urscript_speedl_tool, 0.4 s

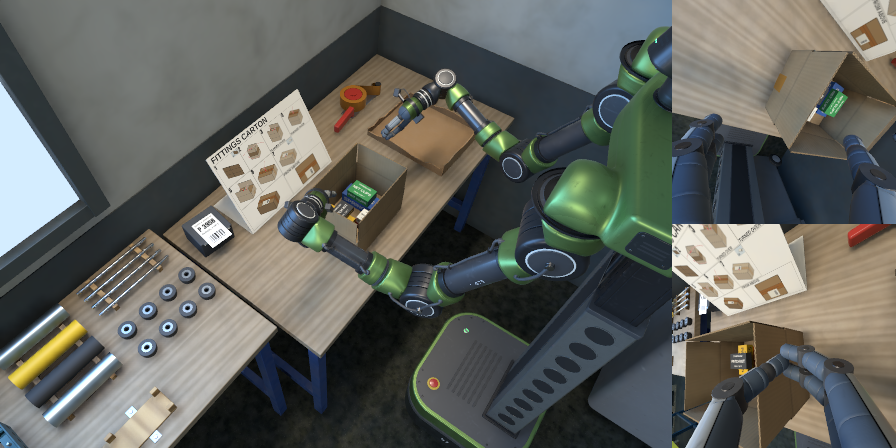R 171 1137 1167, -61 79 -11, 51 50 70, 0, tips 0 -3 144, 12 5 146, -12 5 146. L -18 1104 799, 23 92 32, 20 -37 91, 126, tips 0 75 146, 12 -74 147, -12 -74 146. Base. Camera 1368, 0 82 58, 100 -1 0

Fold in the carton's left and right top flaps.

speedl(in_tool([0.000, 0.002, -0.001, 0.00, 0.00, 0.00]), a=5) # right
rq_move(255) # right
set_thumb([0.000, 0.000, 0.000]) # right
set_index([0.000, 0.000, 0.000]) # right
set_middle([0.000, 0.000, 0.000]) # right
speedl(in_tool([-0.055, 0.143, 0.066, 0.05, 0.31, 0.65]), a=5) # left
rq_move(0) # left
set_thumb([0.000, 0.000, 0.000]) # left
set_index([0.000, 0.000, 0.000]) # left
set_middle([0.000, 0.000, 0.000]) # left
set_base([0.000, 0.000, 0.000])
